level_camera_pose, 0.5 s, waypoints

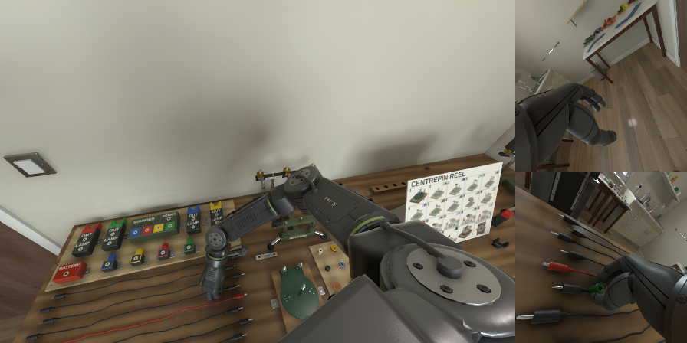R -125 703 191, 0 100 0, -29 0 -96, 10, tips 13 27 104, 20 49 105, 5 49 105, -8 33 49, -18 33 44. L -799 433 -71, 0 100 -1, 82 0 57, 44, tips 12 -11 105, 20 -67 105, 6 -68 105, -8 -34 55, -18 -33 50. Base. Head -30 43. Camera 1542, 0 68 73, 100 0 0
R469676298500600500471500404010t500500500i500500500m500500500r500500500l500500500 L300608232500600499582500557044t500500500i500500500m500500500r500500500l500500500 B500500500 E500500

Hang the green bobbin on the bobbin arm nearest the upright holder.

R491662306500600500446500416000t501511497i499494498m500495498r500501499l500501499 L300608232499600500582501557044
